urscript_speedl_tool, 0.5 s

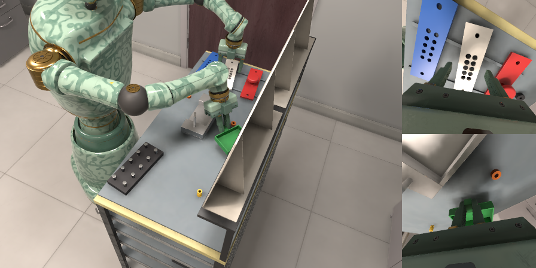R 125 922 788, 20 93 -31, 84 0 54, 15. L 166 932 1138, 0 100 1, 98 1 -22, 76. Base. Camera 984, 3 77 63, 100 -4 0

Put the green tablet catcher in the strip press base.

speedl(in_tool([0.189, -0.032, -0.112, -0.22, 0.01, -0.56]), a=5) # right
rq_move(232) # right
speedl(in_tool([0.000, 0.000, 0.000, 0.00, 0.00, 0.00]), a=5) # left
rq_move(80) # left
set_base([0.000, 0.000, 0.000])
